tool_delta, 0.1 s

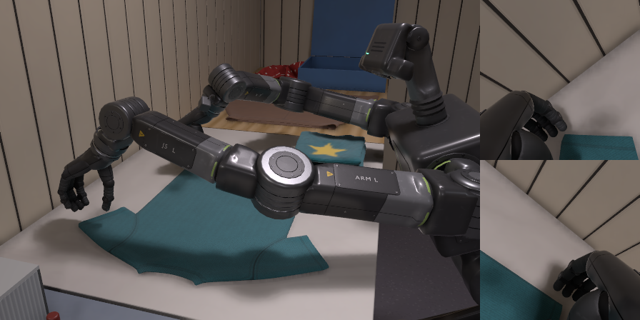R -136 429 1071, 0 100 0, -95 0 30, 37, tips 15 21 124, 21 73 125, 4 73 125, -12 74 122, -28 76 109. L -304 428 820, 0 100 0, 95 0 -31, 37, tips 15 -21 124, 21 -73 126, 4 -73 125, -12 -74 122, -28 -76 109. Base. Camera 479, 0 38 93, 100 1 0

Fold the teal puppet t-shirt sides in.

R499498517498501500499t500500499i500501500m500500500r500500500l500500500 L498504517501500500501t500500500i500500500m500500500r500500500l500500500
